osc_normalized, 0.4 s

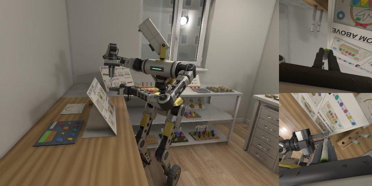R 305 -283 281, 13 6 -99, 38 -92 0, 12. L 308 -285 177, 39 -92 0, 92 39 0, 14. Base. Camera 1081 583 495, -76 -58 -29, -61 79 4

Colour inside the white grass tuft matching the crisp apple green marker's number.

[0.014, 0.001, 0.040, 0.000, 0.000, 0.000, 1.00, 0.000, 0.000, 0.000, 0.000, 0.000, 0.000, 1.00, 0.000, 0.000, 0.000]
